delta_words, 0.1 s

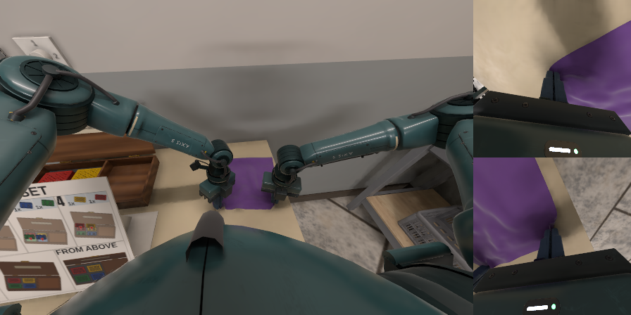R 134 511 262, 0 100 -1, 98 0 -20, 2. L -65 507 242, -9 97 -22, 64 22 74, 1. Base. Head -8 48. Camera 527, 0 74 67, 100 0 0

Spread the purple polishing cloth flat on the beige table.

R right 1 open 25 L right 0 open 26 B500500500 E500500
